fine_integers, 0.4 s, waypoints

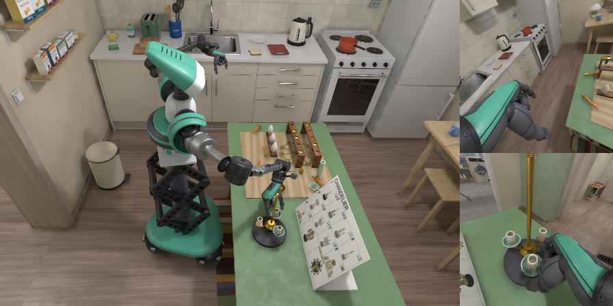R 378 -490 101, 16 -48 -86, -96 -28 -2, 43, tips 15 8 124, 15 87 126, 6 44 74, -10 40 66, -21 39 59. L 338 409 388, 15 -23 -96, -83 -55 1, 50, tips 15 -2 125, 15 -90 126, 6 -44 74, -10 -40 66, -21 -39 59. Base. Camera -110 -1261 1278, 22 70 -68, 96 -27 4
37779,-48951,10105,22098,-16706,6181,4259,1523,752,12448,1490,8664,12551,644,4358,7450,-978,4010,6591,-2142,3899,5936,33764,40855,38794,26283,-14055,3643,4987,1531,-177,12468,1539,-8975,12583,603,-4353,7440,-975,-4021,6595,-2125,-3938,5944,0,0,0

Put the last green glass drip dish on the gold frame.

36577,-46047,13263,21837,-16970,6110,4224,1544,780,12481,1495,8576,12529,645,4359,7460,-984,4021,6613,-2120,3901,5943,34802,41106,38491,26425,-13705,3956,4361,1519,-547,12452,1534,-8897,12562,703,-4353,7440,-1075,-4020,6595,-2106,-3942,5935,-5,10,0
